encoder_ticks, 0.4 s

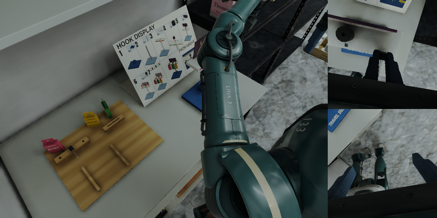R joints 143 53 -112 114 -54 98 -123, 351 -224 376, 0 0 -100, 0 -100 0, 110. L joints 104 -13 -97 39 -87 92 -102, 582 -60 274, 21 11 -97, 46 -89 0, 13. Torso joints 448. Base. Camera 3 365 756, 56 -15 -81, -28 -96 -2
3674,2647,775,3340,1439,3163,652,110,3236,1899,949,2490,1056,3098,893,13,448,0,0,2048

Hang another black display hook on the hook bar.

3674,2647,775,3340,1439,3163,652,110,3229,1902,946,2496,1054,3091,898,0,448,0,0,2048
